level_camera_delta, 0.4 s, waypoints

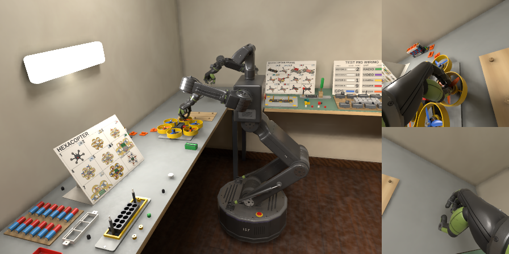R 111 581 2211, -1 100 0, -78 -1 63, 11, tips 17 29 106, 18 65 108, 6 44 74, -10 40 66, -21 39 59. L -93 706 1829, -5 100 -1, 99 5 11, 9, tips 16 -35 123, 24 -55 124, 6 -63 125, -10 -41 56, -22 -42 51. Base. Camera 1590, -3 39 92, 100 8 0

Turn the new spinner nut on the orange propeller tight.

R500500500500500500499t500500500i499500500m500500499r500500500l500500500 L499501501499434501499t500499500i500500500m500500500r500499500l500500500 B500500500
